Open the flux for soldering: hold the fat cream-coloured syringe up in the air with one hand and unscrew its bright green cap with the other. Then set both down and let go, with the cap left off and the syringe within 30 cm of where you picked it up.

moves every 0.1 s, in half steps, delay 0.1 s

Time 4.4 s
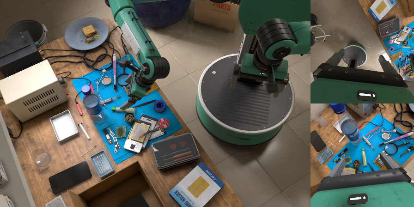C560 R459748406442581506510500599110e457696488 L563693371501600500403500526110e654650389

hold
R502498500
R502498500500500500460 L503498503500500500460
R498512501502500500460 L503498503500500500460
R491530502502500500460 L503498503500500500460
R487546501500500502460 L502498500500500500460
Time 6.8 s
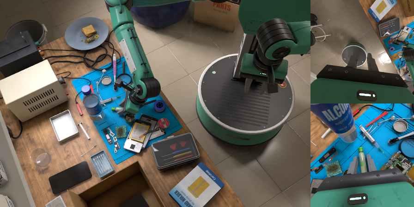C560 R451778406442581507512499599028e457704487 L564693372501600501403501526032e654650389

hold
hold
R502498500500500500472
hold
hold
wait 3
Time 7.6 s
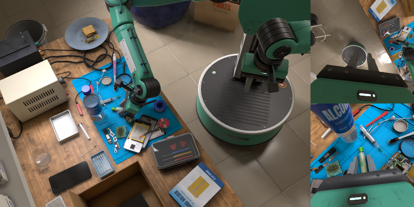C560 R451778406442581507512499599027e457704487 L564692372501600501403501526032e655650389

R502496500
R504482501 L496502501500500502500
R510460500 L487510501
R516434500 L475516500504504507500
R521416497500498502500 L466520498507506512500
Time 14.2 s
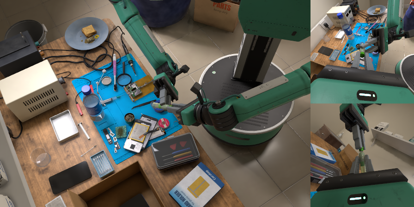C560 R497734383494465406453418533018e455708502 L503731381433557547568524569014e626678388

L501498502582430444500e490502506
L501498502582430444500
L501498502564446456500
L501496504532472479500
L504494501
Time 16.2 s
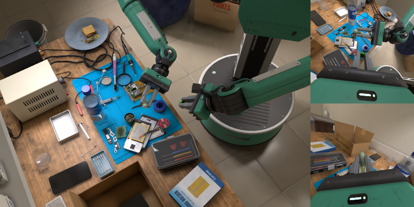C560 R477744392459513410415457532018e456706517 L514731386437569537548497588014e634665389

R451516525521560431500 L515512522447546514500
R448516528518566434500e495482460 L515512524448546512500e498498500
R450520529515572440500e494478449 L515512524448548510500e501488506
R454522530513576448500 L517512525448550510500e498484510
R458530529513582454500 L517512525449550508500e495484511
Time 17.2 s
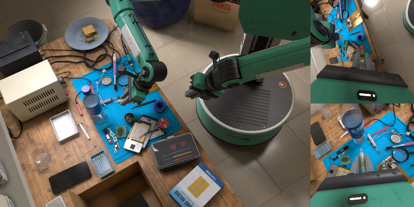C560 R455760405440580499499501600018e456700493 L521739398450585517584553487014e635656393

R486552509503518497500 L517510525455556499500
R488554505 L515510524457556498500
R491550504 L517510525458558496500
R493542502 L517512523460558494500
R495532503 L517512525460558494500
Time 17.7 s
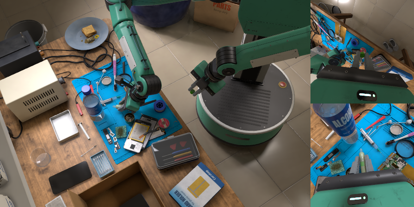C560 R452774406442581508511499599018e456703488 L525742404457590506561534429014e633652397

R497520503 L517512525465554493500
R500508502 L516510527473542493500
L515510524483526496500
L510506517492512498500
L505502505498504500500
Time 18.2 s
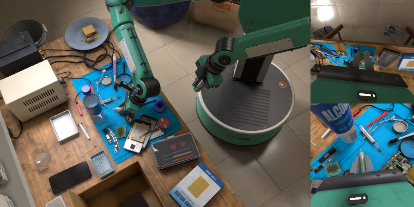C560 R451778407442581507511499599018e457705487 L528746410463593499531511405014e630649401

L504498501
hold
R502500500500500500510
hold
hold
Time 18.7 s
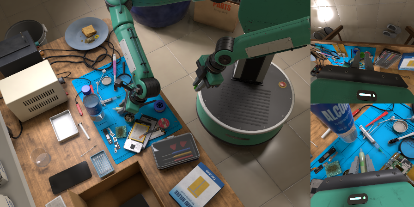C560 R451778407442581507511499599028e457705487 L528746410463593499530511405014e630649401

hold
R504492501
R506476501
R510458500
R515436499
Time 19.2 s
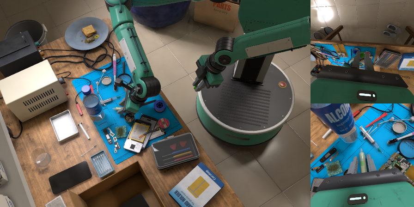C560 R451775407442581507511499599028e457704487 L528746410463593499530511405014e630649401

R516418502e501474504 L500500500
R516406512 L483510494
R513404524 L464524487500498500500
R504414544 L443538480502494500500
R495426565 L430548475501492502500e444586484
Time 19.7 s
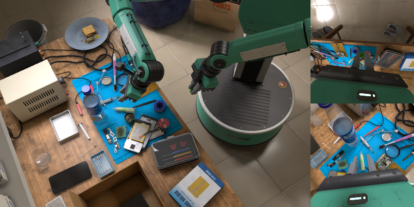C560 R455753410442581507511499599028e456699492 L523749408463593499531511406014e627653400

R487438579 L427552472501492502500e451614474
R483450586 L434552474503490503500e456620477
R483460586 L448556477504490501500e462610489
R484466583 L461558484501492502500e468594496
R486472573 L476556490500494502500e477574501
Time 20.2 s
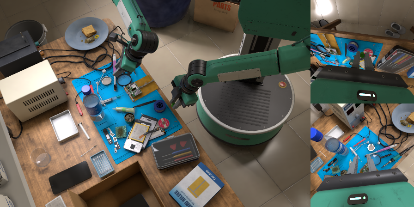C560 R450740431442581507511499599028e456700514 L506764401463593499538514409014e615679396

R488476559 L489550495500494502500e486562499
R491480545 L497542497e493556496
R496484534 L500536498502496500500
R500490518 L502526499
L501518502
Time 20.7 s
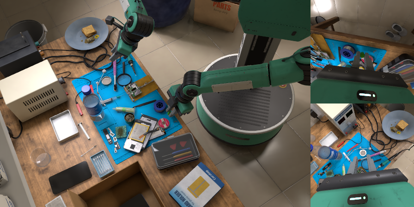C560 R447735444442581507511499599028e459704529 L503776400462593499542516411014e612694395

hold
R502498500
L504498501
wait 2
L502502500
L502506500
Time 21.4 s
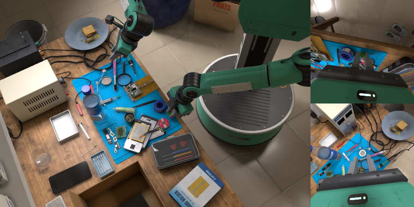C560 R447735444442581507511499599028e459704529 L503778400462593498542516411014e612696395

L501506502
L501506502e500518500
Le498522500
hold
hold
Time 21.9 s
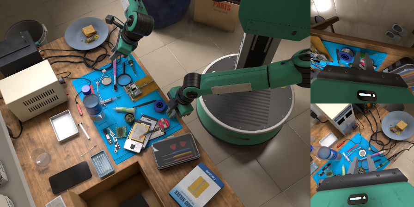C560 R447735444442581507511499599028e459704529 L503779400462592498542515411014e612698395

L504502501500500500510
L504500501500500500508
hold
L501492502
L503476503
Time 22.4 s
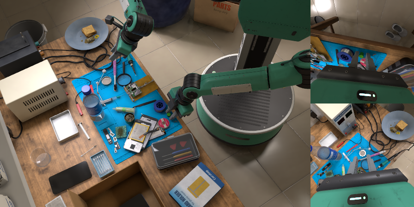C560 R447735444442581507511499599028e459704529 L503779400462593498542515410022e612698394

L508456502
L517434504
L527420509
L539420516
L551428521
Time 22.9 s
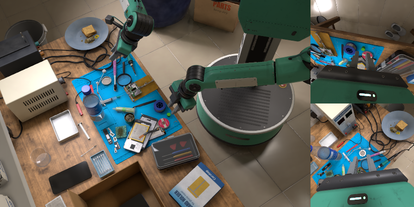C560 R447735444442581507511499599028e459704529 L506767401462592498542515410022e616689392

L552442523
L546454522
L537468517
L528476513
hold
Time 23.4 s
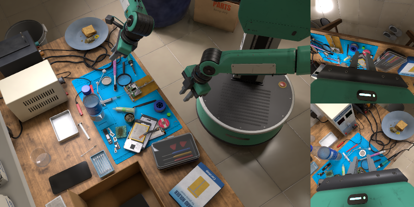C560 R447735444442581507511499599028e459704529 L517753406462592498542515410022e626676389

L505494503
hold
hold
L503498503
hold
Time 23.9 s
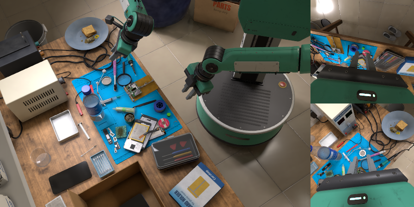C560 R447735444442581507511499599028e459704529 L519751406462593498542515411022e628675388

hold
hold
hold
hold
hold
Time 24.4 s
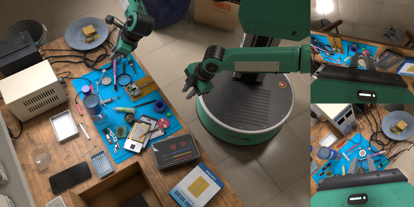C560 R447735444442581507511499599028e459704529 L519751406462593498542515411022e628675388

hold
hold
hold
hold
hold
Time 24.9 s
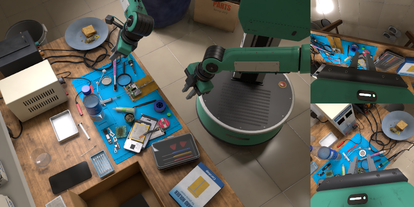C560 R447735444442581507511499599028e459704529 L519751406462593498542515411022e628675388

done
